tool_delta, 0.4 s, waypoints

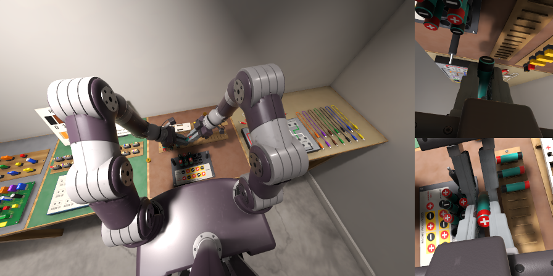R -82 592 364, -69 71 -16, -23 0 97, 17. L -112 612 357, 69 71 16, -23 1 97, 17. Base. Camera 742, 0 85 52, 100 0 0

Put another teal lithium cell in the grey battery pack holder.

R500500499500500500496 L500500499500500501518 B500500500
